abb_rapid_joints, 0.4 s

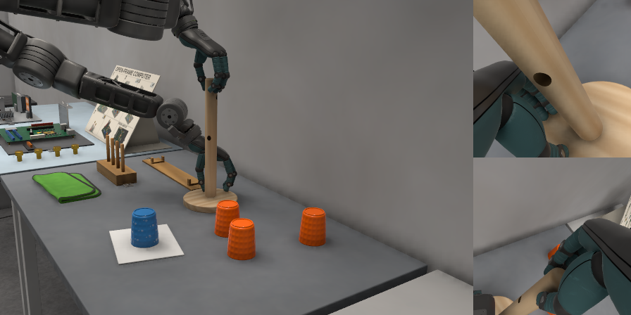R joints 80 10 -80 71 44 -110 114, 637 -69 1103, 3 2 -100, 48 -88 0, 21, tips 17 31 123, 21 67 126, 3 67 125, -13 62 122. L joints 53 0 -70 39 49 -34 14, 666 -46 833, -2 -10 -99, -88 47 -3, 40, tips 14 -21 124, 21 -76 126, 5 -76 125, -13 -76 122. Torso joints 453. Base. Camera 7 -1094 1262, 55 79 -27, 82 -56 2
T_ROB_R: MoveAbsJ [80.2,10.2,-80.2,70.8,44.2,-110.1,113.7], vmax, fine, tool0;
T_ROB_R: g_MoveTo 20.9;
T_ROB_R: Set_thumb [17.2,30.9,123.5];
T_ROB_R: Set_index [20.8,66.6,125.6];
T_ROB_R: Set_middle [3.3,67.1,125.5];
T_ROB_R: Set_ring [-12.5,61.8,122.0];
T_ROB_L: MoveAbsJ [53.4,0.3,-70.1,39.3,49.3,-34.4,13.6], vmax, fine, tool0;
T_ROB_L: g_MoveTo 40.0;
T_ROB_L: Set_thumb [13.7,-20.8,124.2];
T_ROB_L: Set_index [20.9,-75.8,125.7];
T_ROB_L: Set_middle [4.5,-75.8,125.5];
T_ROB_L: Set_ring [-12.6,-76.3,121.8];
Set_torso [452.5];
Set_base [0.0,0.0,0.0];

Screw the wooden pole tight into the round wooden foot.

T_ROB_R: MoveAbsJ [86.6,-2.7,-89.2,44.7,63.3,-117.0,139.1], vmax, fine, tool0;
T_ROB_R: g_MoveTo 6.2;
T_ROB_R: Set_thumb [18.3,56.9,113.0];
T_ROB_R: Set_index [19.9,49.2,120.1];
T_ROB_R: Set_middle [4.3,58.7,122.5];
T_ROB_R: Set_ring [-12.6,61.8,122.0];
T_ROB_L: MoveAbsJ [52.0,0.3,-70.4,38.2,50.1,-34.6,12.9], vmax, fine, tool0;
T_ROB_L: g_MoveTo 43.5;
T_ROB_L: Set_thumb [15.7,-19.9,125.2];
T_ROB_L: Set_index [20.9,-75.7,125.8];
T_ROB_L: Set_middle [2.6,-80.9,129.5];
T_ROB_L: Set_ring [-12.6,-76.1,121.8];
Set_torso [451.4];
